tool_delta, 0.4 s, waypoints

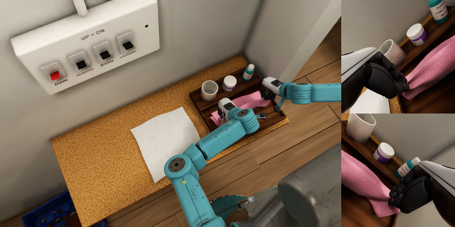R 394 1127 572, -2 100 3, -46 -4 89, 0, tips 14 31 123, 21 44 123, 5 43 123. L 220 1128 482, -2 100 3, 46 4 -89, 0, tips 17 -30 124, 21 -44 123, 4 -42 123. Base. Camera 1214, 0 92 40, 100 0 0

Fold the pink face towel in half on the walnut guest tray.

R500451534501500503500t505538482i497477486m500490494 L500549534499500502500t504459480i497522487m501508494 B500501500
